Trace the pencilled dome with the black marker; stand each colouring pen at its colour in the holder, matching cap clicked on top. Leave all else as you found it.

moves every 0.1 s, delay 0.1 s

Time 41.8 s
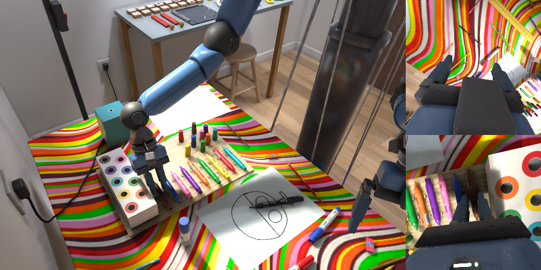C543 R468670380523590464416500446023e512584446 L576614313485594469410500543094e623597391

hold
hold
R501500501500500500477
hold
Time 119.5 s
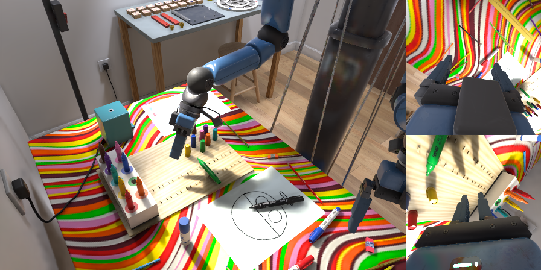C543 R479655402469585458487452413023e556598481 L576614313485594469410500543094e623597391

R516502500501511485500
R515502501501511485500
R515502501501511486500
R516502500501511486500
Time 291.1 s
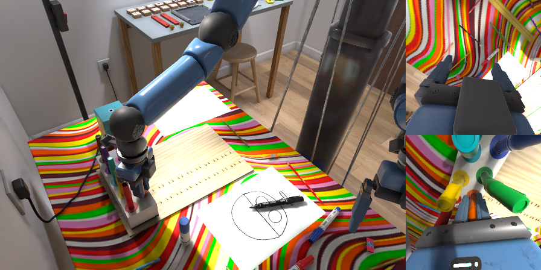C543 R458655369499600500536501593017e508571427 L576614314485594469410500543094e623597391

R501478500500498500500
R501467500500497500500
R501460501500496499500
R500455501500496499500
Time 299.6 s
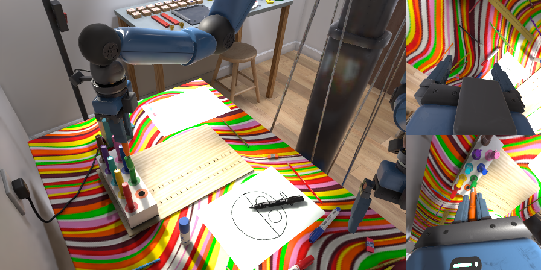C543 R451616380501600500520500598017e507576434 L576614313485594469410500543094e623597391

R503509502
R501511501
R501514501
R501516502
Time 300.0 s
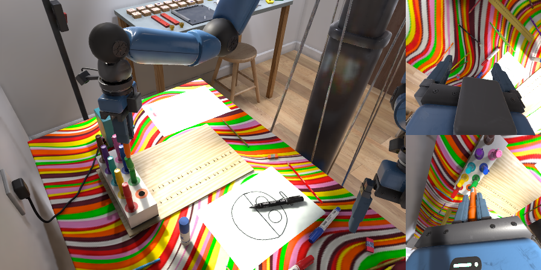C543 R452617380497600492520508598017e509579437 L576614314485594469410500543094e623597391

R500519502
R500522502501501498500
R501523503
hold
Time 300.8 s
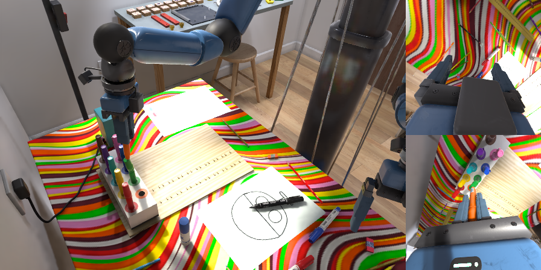C543 R452617380495599490521511597017e510580439 L577614314485594469410500543094e623597391

R500502501
R500495500
R500495500
R500496501
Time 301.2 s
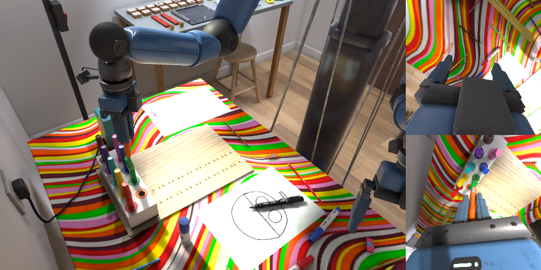C543 R452617381498600492521508597017e510580438 L576615314485594469410500543094e623597391

hold
hold
hold
hold
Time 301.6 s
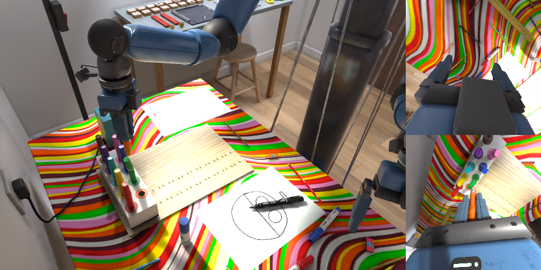C543 R452615381498600493521508597017e509579438 L576614314485594469410500543094e623597391

R497501493504500499500
R495502488507500498500
R496503491505499499500
R499505497502500500500
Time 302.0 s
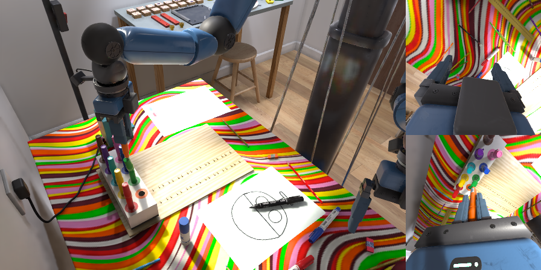C543 R451616378500600498521502598017e507575434 L576614314485594469410500543094e623597391

R501504503502500500500
R502503507504500499500
R501504507504500499500
R500505504503500499500
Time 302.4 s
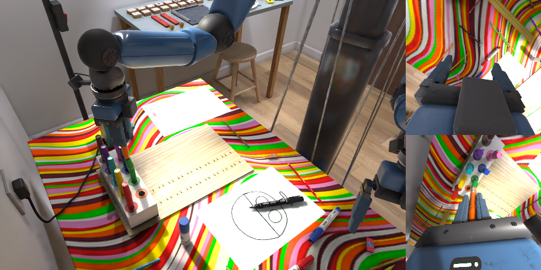C543 R451617379500600503521497598017e506574432 L576614314485594469410500543094e623597391

R501506504
R502507505501500500500
R502510507500500500500
R502513507499500500500
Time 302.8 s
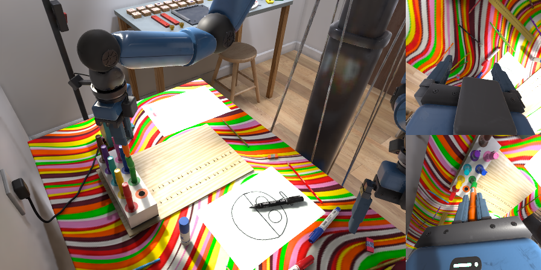C543 R451617380500600505521495598017e506574432 L576615313485594469410500543094e623597391

R502516508499500500500
R502519508499500499500
R501521508499500499500
R501522508499500499500
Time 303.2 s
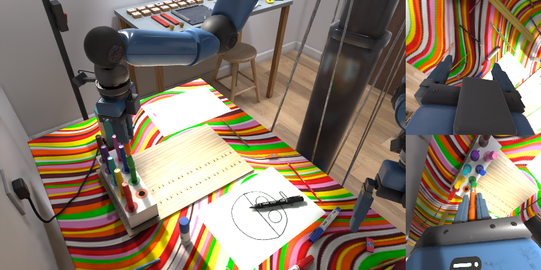C543 R452617381498600501521500598017e508576435 L577614314485594469410500543094e623597391

R501523508499500498500
R501523509499500498500
R501523509499501499500
R502524509500501499500
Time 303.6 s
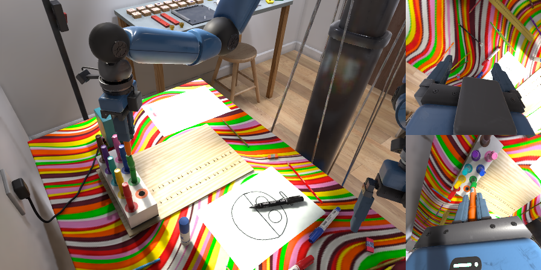C543 R452617383497600496520505598017e509579438 L577614314485594469410500543094e623597391

R502524508501500498500
R501524508501500497500
hold
hold
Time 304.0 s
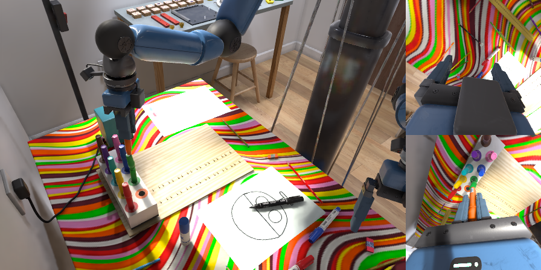C543 R452617384496599489520511597017e511582441 L577614314485594469410500543094e623597391

R501523505
hold
R501523505504500498500
R502524507503500498500
R502525508502500498500
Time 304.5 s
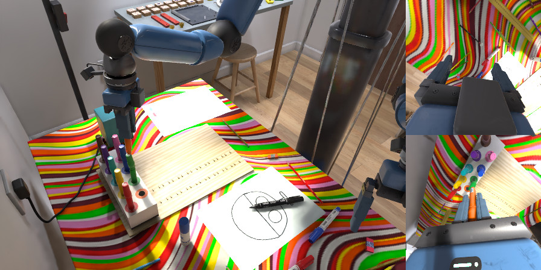C543 R452617385495599489520512597017e511582442 L577614314485594469410500543094e623597391

R500526508
R493493494498500501500
hold
R501491500
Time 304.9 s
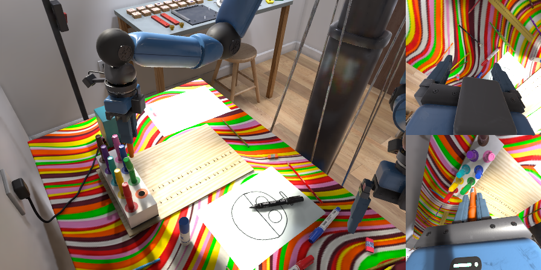C543 R451620385496599489520511597017e512583442 L575615313485594469410500543094e623597391

hold
hold
R500503495505500498500
R499506490509500496500
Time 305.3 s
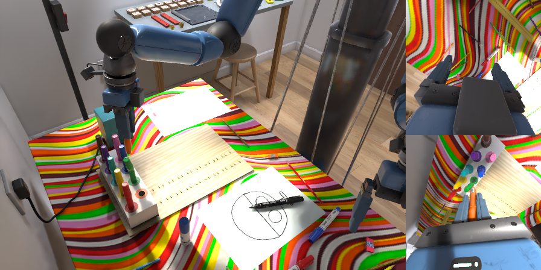C543 R452617385495599488520513597017e512583442 L576614314485594469410500543094e623597391

R499502490508500497500
R499496491506500499500
R500489496
R501485499
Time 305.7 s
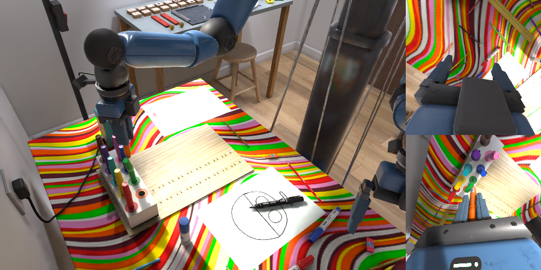C543 R451618381499600500521501598017e508577435 L575615313485594469410500543094e623597391

R501490501
hold
R500500500
hold
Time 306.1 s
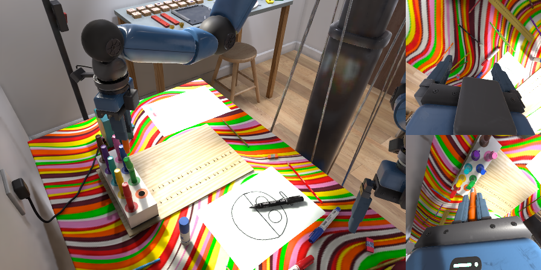C543 R452614381499600500521500598017e507576434 L576614314485594469410500543094e623597391

hold
hold
hold
hold
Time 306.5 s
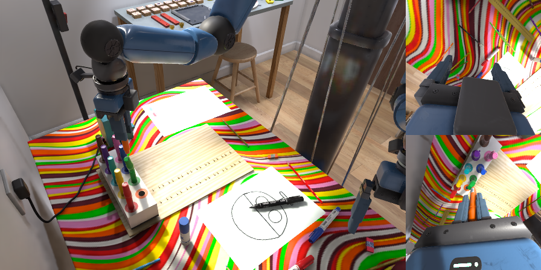C543 R451614381499600500521500598017e507576434 L576615313485594469410500543094e623597391

hold
R499506500504500498500
R499512501507500497500
R500513501
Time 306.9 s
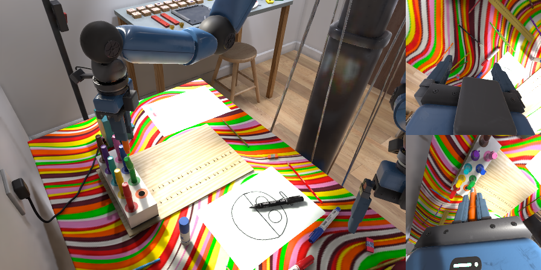C543 R451615381500600501521499598017e507575434 L576614314485594469410500543094e623597391

R500512501502500500500
R501509501
R501511501
R500514501
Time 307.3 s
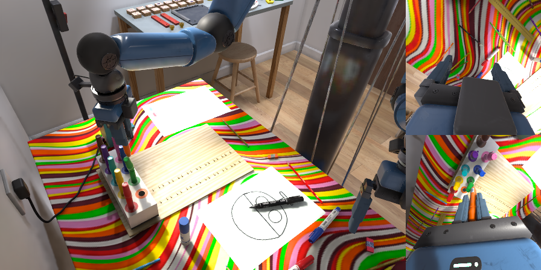C543 R451618381501600507520493598017e506574432 L576614314485594469410500543094e623597391

R500517502
R500518502
hold
hold
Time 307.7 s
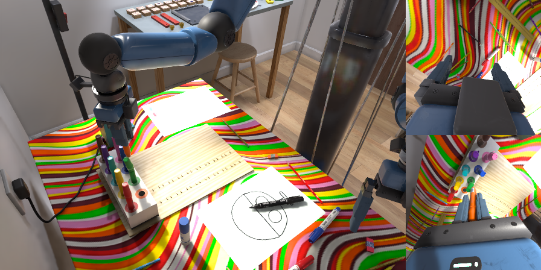C543 R451618380500600506521494598017e506573432 L577614314485594469410500543094e623597391

R501520503
R501523503
R502525503
R502526503
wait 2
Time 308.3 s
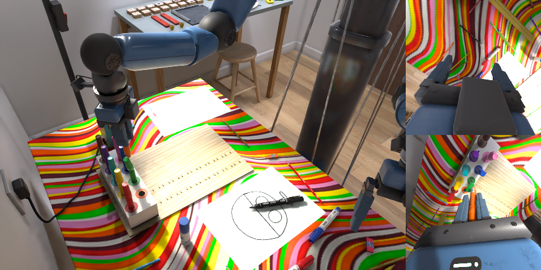C543 R451619380500600506521494598017e506574432 L577614314485594469410500543094e623597391

hold
R500518503
R500509503
R499502502
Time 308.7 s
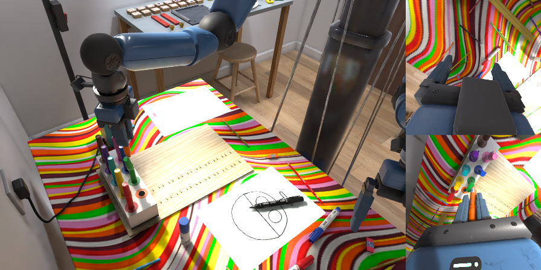C543 R451618380500600506521494598017e506574432 L577614314485594469410500543094e623597391

R499496501
R500495501
R501496501
hold
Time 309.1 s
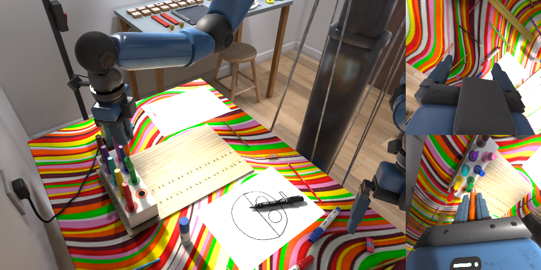C543 R451617381502600507520492598017e506574432 L575615313485594469410500543094e623597391

hold
hold
hold
hold
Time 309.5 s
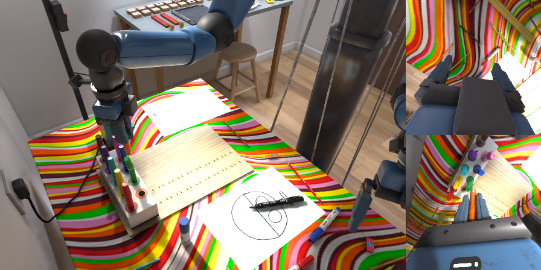C543 R451617381502600507520493598017e506573432 L576614314485594469410500543094e623597391

hold
hold
R501500499492500502500
R501502498485500504500
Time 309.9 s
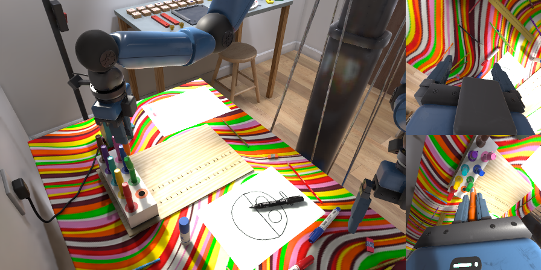C543 R451617381502600507520493598017e506573432 L576614313485594469410500543094e623597391

R501506499489500503500
R501510500
R500509500
R501510501
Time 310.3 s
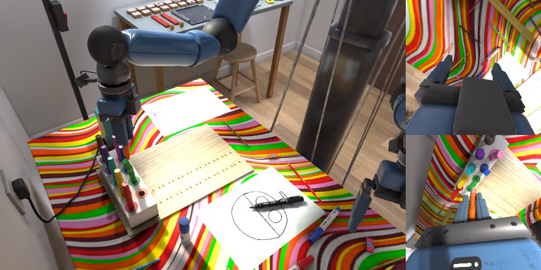C543 R451618380498600493520508598017e509579437 L576614314485594469410500543094e623597391

R500514501
R500517501
hold
hold
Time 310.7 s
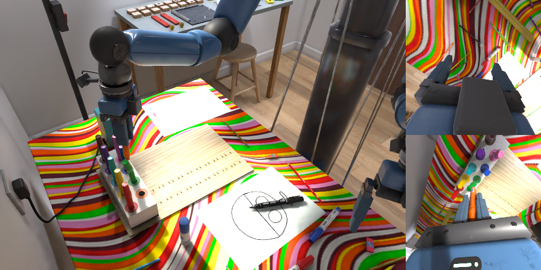C543 R451619380497600492520509598017e509579438 L576614314485594469410500543094e623597391

R500517501
hold
hold
R501519501
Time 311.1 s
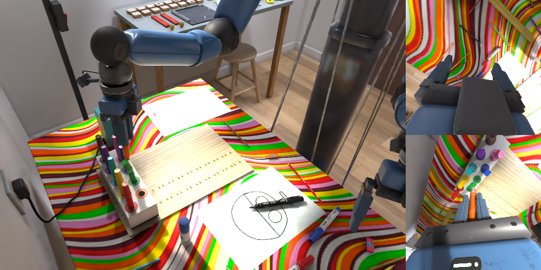C543 R451619380496600491520509597017e510579438 L577614314485594469410500543094e623597391

R501522502
R501524502
R501525502
hold
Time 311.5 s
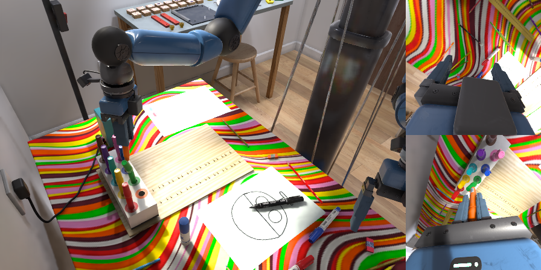C543 R452619380495599490520510597017e510580438 L577614314485594469410500543094e623597391

hold
hold
R500523502
R501524502
R501526502
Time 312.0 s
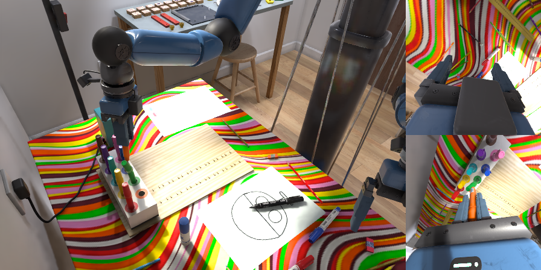C543 R452619380495599490520511597017e510580438 L577614314485594469410500543094e623597391

hold
hold
R500517501
R499509501
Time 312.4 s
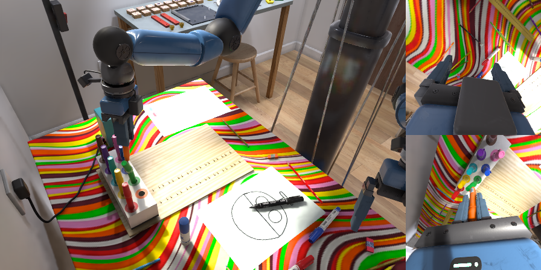C543 R452619380495599490520511597017e510580438 L577614314485594469410500543094e623597391

R499502500
R499495500
R500494500
hold
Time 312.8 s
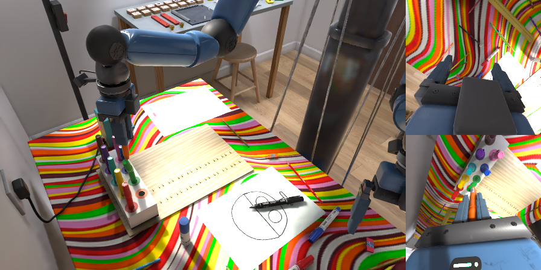C543 R451617380498600493520507598017e509579437 L575615313485594469410500543094e623597391

hold
hold
hold
R498498496504500498500
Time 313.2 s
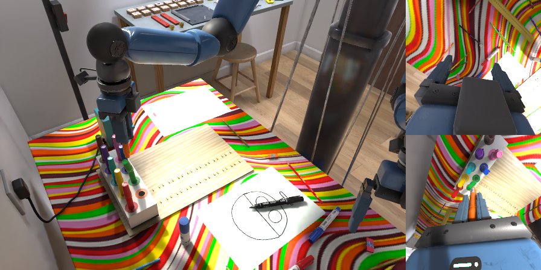C543 R452617380498600493520507598017e509579437 L576614314485594469410500543094e623597391

R497495493507500497500
R497495490506500498500
R499499490
R500503494
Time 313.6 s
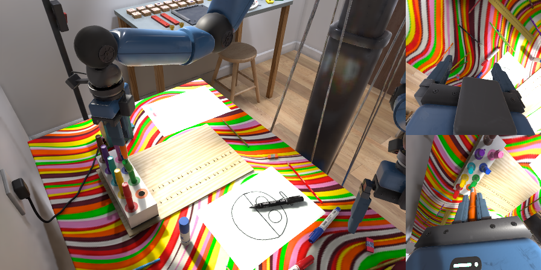C543 R450615377501600501521499598017e505573432 L576614313485594469410500543094e623597391

R500506499
R500504503
R500502505501500500500
R501503506502500500500
